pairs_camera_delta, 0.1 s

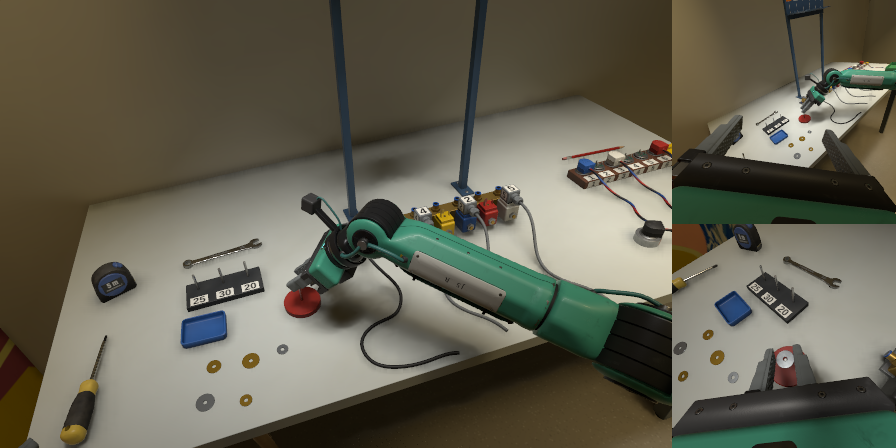R -68 97 798, -61 43 66, 33 -62 71, 24. L -299 156 353, 33 -44 83, 88 46 -11, 110. Camera 639, -9 -77 -63

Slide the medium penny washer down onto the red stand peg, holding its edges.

R: position x=+0 y=+2 z=+2 grip=-6 | L: position x=+0 y=+0 z=+0 rotation rx=+0.0 ry=+0.0 rz=+0.1
